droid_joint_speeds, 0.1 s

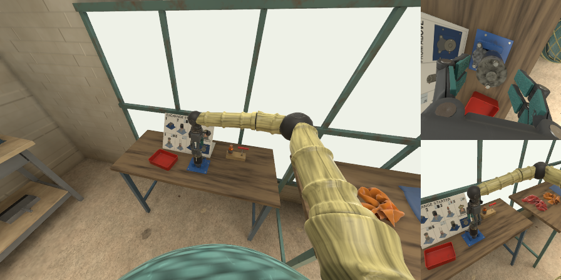R joints 89 23 80 86 -91 -79 -9, 818 5 187, 2 0 -100, -95 32 -2, 80. Torso joints 792. Camera 135 -7 830, 76 -8 -64, -10 -99 0

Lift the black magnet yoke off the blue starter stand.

[-0.13, -0.07, -0.09, -0.11, -0.04, 0.13, -0.03, 0.28, -0.003]
